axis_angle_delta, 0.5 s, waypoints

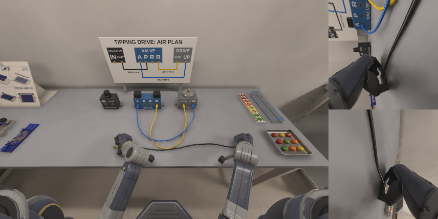R 403 -437 2, 0 -72 -69, 100 2 -1, 7, tips 17 31 106, 18 63 107, 6 44 75, -10 40 66, -21 39 60. L 400 241 2, -2 72 -70, -100 -2 1, 8, tips 17 -31 106, 18 -64 108, 7 -44 74, -10 -40 66, -21 -39 59. Base. Head 0 46. Camera 111 0 588, 70 0 -72, 0 -100 0

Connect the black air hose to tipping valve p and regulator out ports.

right position: -0.1 0.0 -0.4; rotation: 0.45 0.89 -0.08 0.5; gripper: 0.0; thumb: 0.1 0.3 0.0; index: 0.0 -0.4 0.0; middle: 0.0 0.0 0.0; little: -0.1 0.0 0.0
left position: -0.1 0.0 -0.4; rotation: -0.02 1.00 -0.05 0.8; gripper: 1.0; thumb: 0.0 0.4 0.0; index: 0.0 0.5 0.0; middle: 0.0 0.0 0.0; ring: 0.0 0.0 0.0; little: 0.0 0.0 0.0
base: 0.0 0.0 0.0
head: -0.1 -0.1
